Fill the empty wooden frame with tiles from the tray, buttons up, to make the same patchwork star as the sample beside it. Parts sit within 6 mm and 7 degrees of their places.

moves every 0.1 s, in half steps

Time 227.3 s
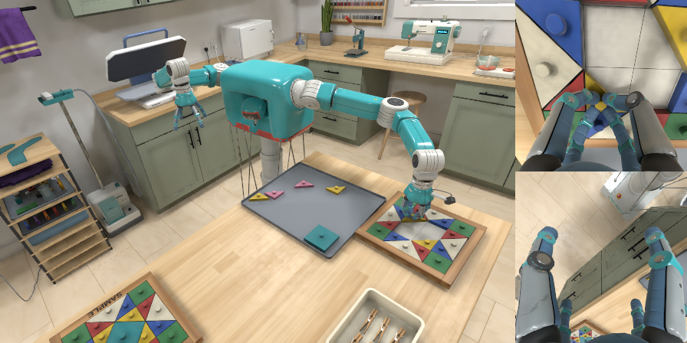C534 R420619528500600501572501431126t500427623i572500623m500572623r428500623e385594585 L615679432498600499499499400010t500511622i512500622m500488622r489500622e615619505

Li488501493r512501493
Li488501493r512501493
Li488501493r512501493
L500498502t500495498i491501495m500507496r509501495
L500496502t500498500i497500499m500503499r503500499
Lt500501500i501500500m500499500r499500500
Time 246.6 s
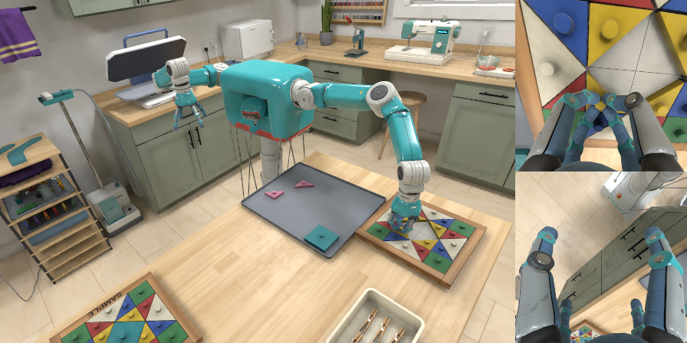C534 R420619528500600501572501431126t500427623i572500623m500572623r428500623e385594585 L600679418501600499600499506010t500511622i511500623m500488622r489500623e598598486

hold
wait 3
L502496500t500495497i490500495m500507497r510500495
Lt500498499i496500498m500503499r504500498
L500492500t500501500i501500500m500499500r499500500
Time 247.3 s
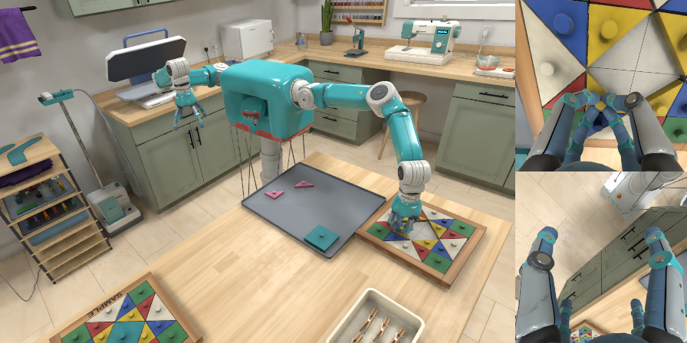C534 R420619528500600501572501431126t500427623i572500623m500572623r428500623e385594585 L600679418501600499600499506010t500511622i512500623m500487622r488500623e598598486

L500488502t500502500i502500500m500498500r498500500
L500478502t500503500i503500500m500497500r497500500
L498470500t500504500i504500500m500496500r496500500
L482462501500506500500t500506500i506500500m500495500r494500500
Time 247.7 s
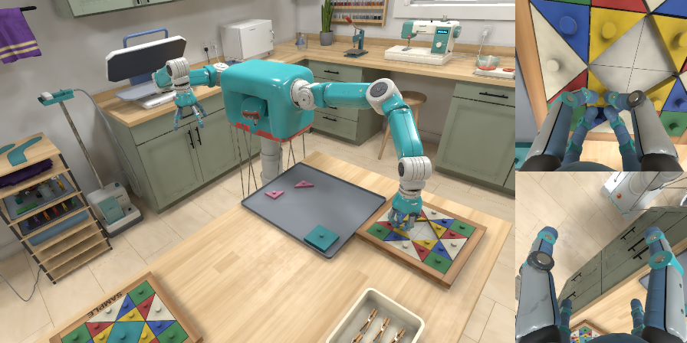C534 R420619528500600501572501431126t500427623i572500623m500572623r428500623e385594585 L600675418501600499600499506016t500514623i515500623m500484622r485500623e598595486

L460460501500512500500
L437466500500518500500m500498501
L419476501500520502500t500502501m500499501
L407486501500520502500
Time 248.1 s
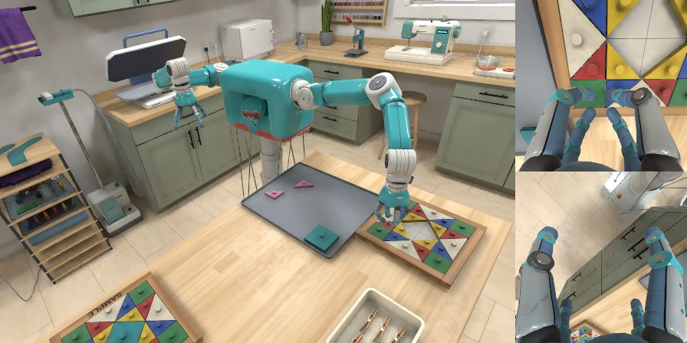C534 R420619528500600501572501431126t500427623i572500623m500572623r428500623e385594585 L587668418500600499600500494025t500519623i519500623m500481623r481500623e597591487

L399492502500522500500
L399496500500522500500
L399498500500520502500
L397498503500520502500
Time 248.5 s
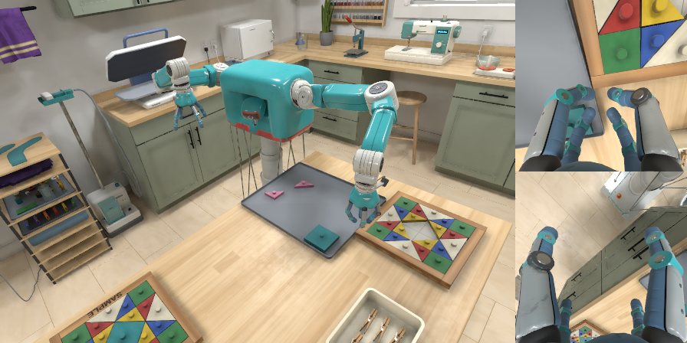C534 R420619528500600501572501431126t500427623i572500623m500572623r428500623e385594585 L564667419500600499597500478026t500520623i519500623m500481623r480500623e595598483

L399500502500522500500
L405502501500522500500
L415506502502520502500
L434510503502518502500
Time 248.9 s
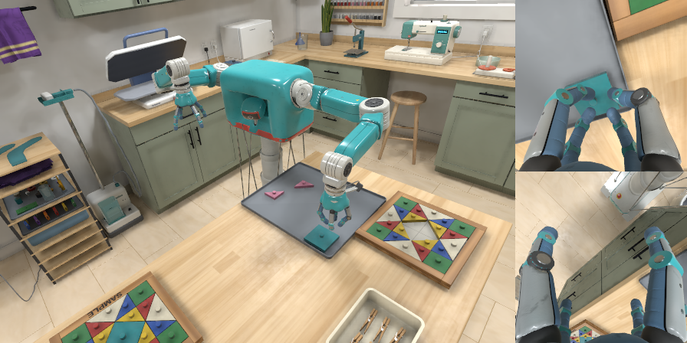C534 R420619528500600501572501431126t500427623i572500623m500572623r428500623e385594585 L544668419500600500593500462026t500520623i519500623m500481623r480500623e588608476

L454510501500516500500
L476506502
hold
hold
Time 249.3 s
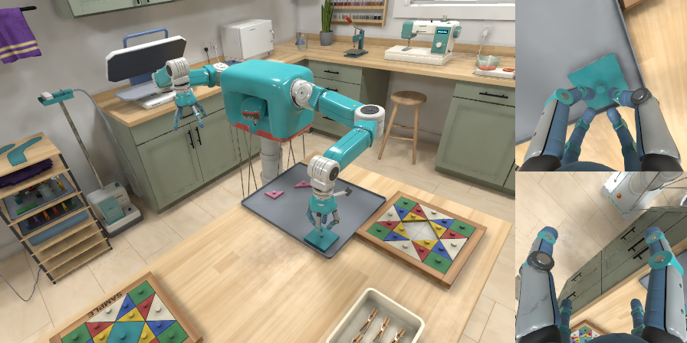C534 R420619528500600501572501431126t500427623i572500623m500572623r428500623e385594585 L537670419500600500590500456026t500520623i519500623m500481623r480500623e584611474

hold
L502516502
L502532502
L502538502
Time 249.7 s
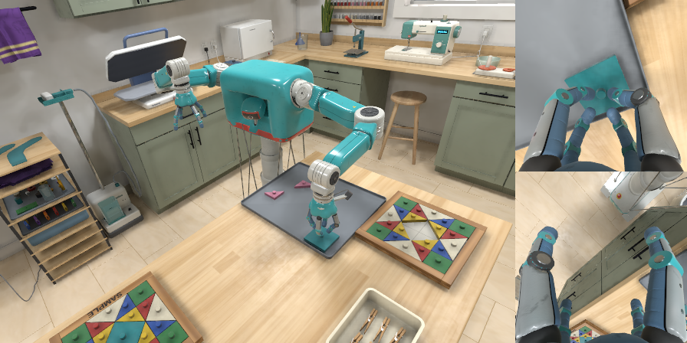C534 R420619528500600501572501431126t500427623i572500623m500572623r428500623e385594585 L537675419500600500590500456026t500520623i519500623m500481623r480500623e584613474

L502534500t500495500i496500500m500504500r504500500
L502524502t500494500i495500500m500505500r505500500
L500514502t500494500i495500500m500505500r505500500
L500506502t500494500i495500500m500506500r505500500
